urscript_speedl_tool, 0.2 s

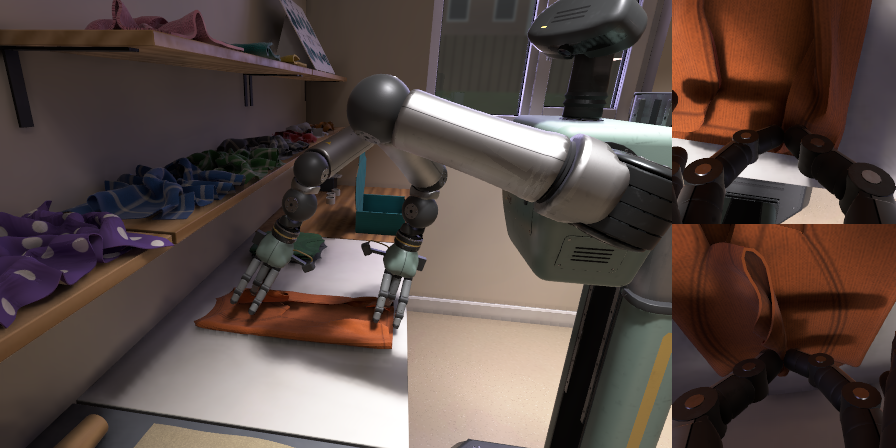R -176 445 831, -44 90 2, -16 -6 -99, 0, tips 0 -10 145, 23 83 143, 0 7 147, -23 77 145. L 127 467 824, -26 97 3, 6 -1 100, 0, tips 0 9 146, 23 -78 145, 0 -7 147, -23 -78 145. Base. Camera 1268, 1 32 95, 100 -2 0

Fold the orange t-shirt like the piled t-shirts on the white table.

speedl(in_tool([0.014, 0.048, 0.036, -0.12, 0.08, 0.01]), a=5) # right
rq_move(255) # right
set_thumb([0.000, 0.000, 0.000]) # right
set_index([0.000, 0.000, 0.000]) # right
set_middle([0.000, 0.000, 0.000]) # right
set_ring([0.000, 0.000, 0.000]) # right
speedl(in_tool([-0.005, -0.021, 0.014, 0.03, 0.00, -0.11]), a=5) # left
rq_move(255) # left
set_thumb([0.000, 0.000, 0.000]) # left
set_index([0.000, 0.000, 0.000]) # left
set_middle([0.000, 0.000, 0.000]) # left
set_ring([0.000, 0.000, 0.000]) # left
set_base([0.000, 0.000, 0.00])
